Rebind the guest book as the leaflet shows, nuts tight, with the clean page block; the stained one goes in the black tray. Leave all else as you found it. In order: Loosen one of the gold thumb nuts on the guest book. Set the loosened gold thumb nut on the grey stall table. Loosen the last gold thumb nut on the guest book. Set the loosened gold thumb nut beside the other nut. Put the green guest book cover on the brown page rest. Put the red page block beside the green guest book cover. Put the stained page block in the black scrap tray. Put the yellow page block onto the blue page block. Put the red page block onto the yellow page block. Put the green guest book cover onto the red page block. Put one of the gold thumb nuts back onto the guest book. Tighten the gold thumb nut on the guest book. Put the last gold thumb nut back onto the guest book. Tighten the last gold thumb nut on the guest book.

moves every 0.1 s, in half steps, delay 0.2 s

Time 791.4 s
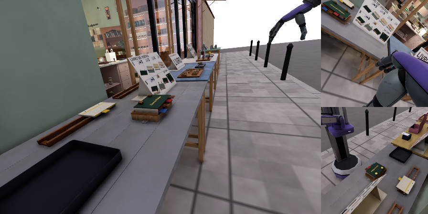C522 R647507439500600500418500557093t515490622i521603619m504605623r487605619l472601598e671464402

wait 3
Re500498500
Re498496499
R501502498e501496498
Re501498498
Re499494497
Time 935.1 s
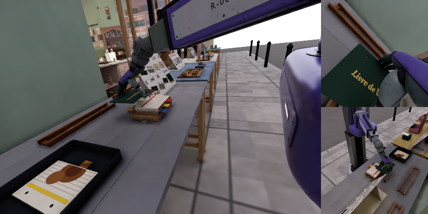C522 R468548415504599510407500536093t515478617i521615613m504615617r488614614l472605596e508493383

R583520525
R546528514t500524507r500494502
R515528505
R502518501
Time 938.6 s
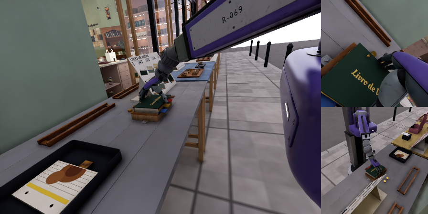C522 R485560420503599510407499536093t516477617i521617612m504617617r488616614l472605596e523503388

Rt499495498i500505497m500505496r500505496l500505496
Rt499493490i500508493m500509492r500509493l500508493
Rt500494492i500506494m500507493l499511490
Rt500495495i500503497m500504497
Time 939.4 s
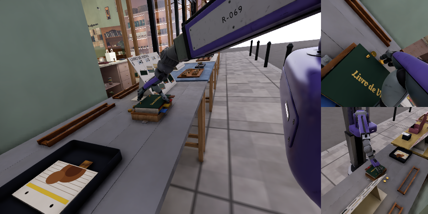C522 R485560420503599510407500536093t513469610i521624605m504626609r488625606l470618584e523503388

R503488499498500499500
R502470501497500501500
R500460500497500501500
R500458500496500500500
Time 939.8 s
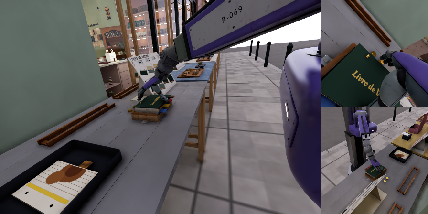C522 R485559420504600509407500536093t515470610i521623605m504626610r488626606l470619584e523501388

R502468501
R502486501497500501500
R500496500499500502500
hold
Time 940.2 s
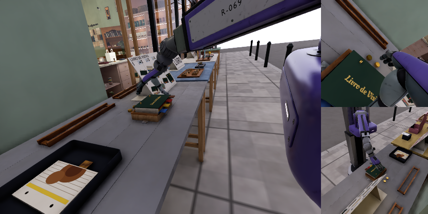C522 R485551420503600507407500536093t515470609i521623605m504626610r488626606l470619584e523496389

hold
Ri500499501m500498500
Rt500503505i498495505m500489504r499493504l500499501
Rt503510510i496488510m500450506r499464511l500486511
Rt502516511i495483511m501424490r501425497l504448519
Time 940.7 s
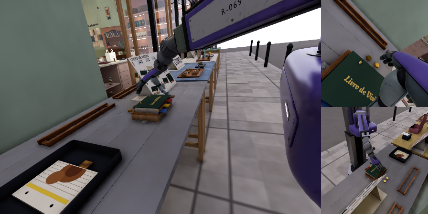C522 R485551420502600507407500536093t515470610i521622607m504623610r488624607l470619584e523496389

Rt500516508i496485509m502430477r503419473l509424500
Rt499510504m502457472r504445467l512431475
Rm501483482r503476472l507462473
Rt500502499m501494491l504488481
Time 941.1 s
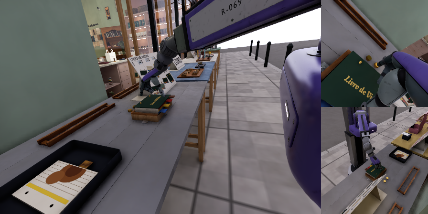C522 R485551420502600507407500536071t516488622i516605618m505543595r490539592l478545592e523496389

Rt499501499
R493498506t499504500i500497501r500499496l502499495
R475498517497500501500t499507500i500494502
R452500536t500510500i500491502
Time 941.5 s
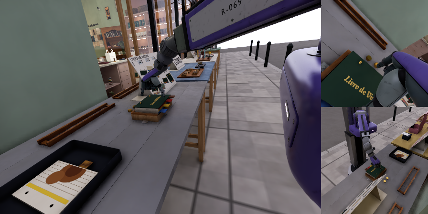C522 R485551420502600507407500536065t515490622i516603619m506537587r491532580l481533572e523496389

R432502551495500502500t500511500i500490503
R419502560495500502500t500510497i500491499
R413502564495500502500t499511489i499491494
R420516557497500503500t500510487i500491489
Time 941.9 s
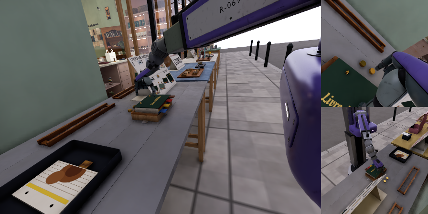C522 R471552430502600503407501536047t515503622i516592622m506537587r491532578l482532571e510497401

R436540546497500503500t501509488i501491485
R458554530t501509492i501490489
R483554514t501506496i501491494
R497538503501500503500t501505497i501496498
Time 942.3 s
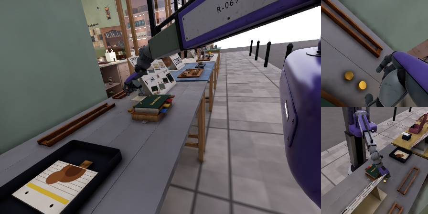C522 R457559441501600499407501536028t516516607i516579607m506537587r491532578l482532571e497503414

Rt500504498i500497499
R503502499t500503499i500497499r500499499
Rt500501500i500499500r500499500
Rt500503500i500498500
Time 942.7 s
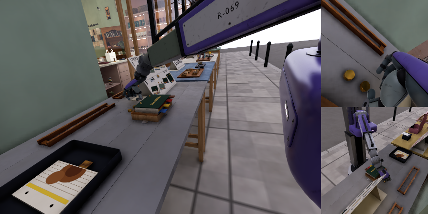C522 R456564441500600500407500535019t517522605i517574605m506537586r491532578l482532570e497508414

R503510499t500501500i500500501
R502532501
R502548501t500499500
R503548499
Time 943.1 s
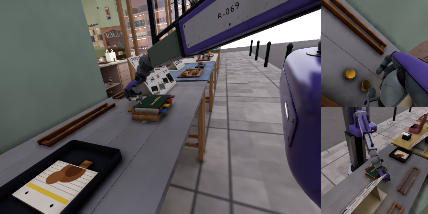C522 R456568441500600500407500536017t517523605i517573606m506537586r491531578l482532570e497511415

R503534499
R503516499
hold
hold
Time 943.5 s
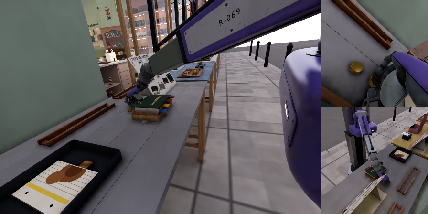C522 R456575441500600500407500536018t517522605i517573606m506537586r491531578l482532570e497518415

Rt500504499i500496499
Rt501507499i501493499
Rt501510499i501490499
Rt500502500i500499500
Rt500502499i500497499m500499498r500500497l501500498
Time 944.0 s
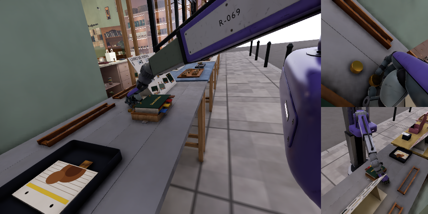C522 R456575441500600500407500536009t517528604i518567605m506537586r491531578l482532570e497518415

Rt500504498i501494497m500498496r500499496l501499496
Rt501508497i502490496m500498496r500499496l502499496
Ri501492496m500498496r500499496l502499496
Rt501510496i501491496m500498496r500499496l502500496
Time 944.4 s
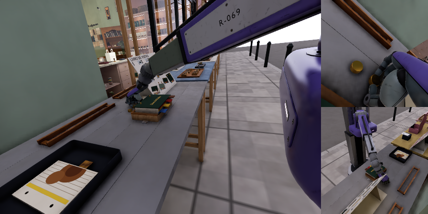C522 R456575441500600500407500536005t517530604i518565604m507535583r491530575l482532567e497518415

Rm500499496r500499496l501499496
Rm500499496r500499496l501499496
R500498500t501510496m500499496r500499496l501499496
Rm500499496r500499496
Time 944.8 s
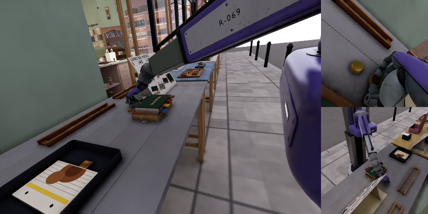C522 R456575441500600500407500536004t517530604i518564604m507533579r492529571l483530562e497518415

R500486500500496500500m500499496r500499496l500500498
R501464498500488500500m500499496r500500496l500501498
R503434499500476500500
R504406500500464500500t501510495m500500497r500500497l500501499
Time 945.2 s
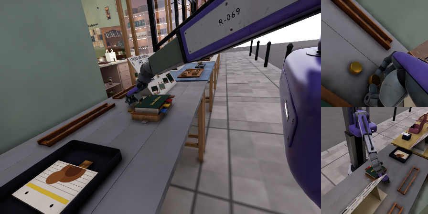C522 R456572441500600500405500532003t517530604i518564604m507532574r492528567l483530558e497515416

R510402498500448500500
R522422494500430500500m500501498r500500497
R533450495498418499500
R540474494497414501500
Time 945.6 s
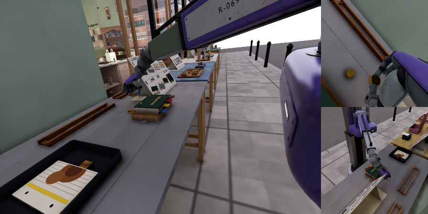C522 R458554441500600501400500495003t517530604i518565604m507532571r492528565l483531557e499499424

R541490492497414501500
R541496492498414499500
R541496492498412499500
R543494493499414497500
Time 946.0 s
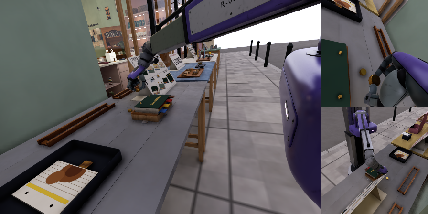C522 R467551439499600501423500437003t517530604i518565604m507533570r492528564l483531556e498497437

R541494492499416497500
R540494489497416497500
R534496491497428497500
R527496494499446497500
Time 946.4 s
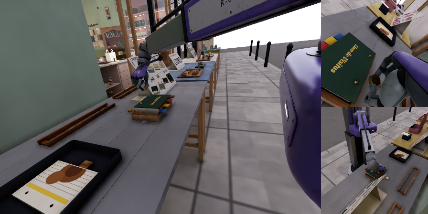C522 R475550437499600501474501403003t517530604i518565604m507533570r492528564l483531556e492496443

R518498495499466497500
R508498497498484499500
hold
hold
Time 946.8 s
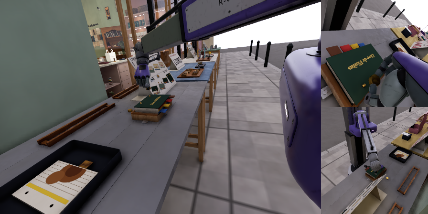C522 R479549436499600500501500400003t517530604i518565604m507533570r492528564l483531556e488496443

R501500498501500498500
hold
hold
R503500499
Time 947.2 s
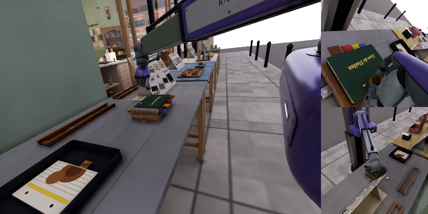C522 R479550436500600500502500400003t517530604i518565604m507533570r492528564l483531556e487496443

R503502499
R503506499
R503508499
R502508501
R502506501i501492497
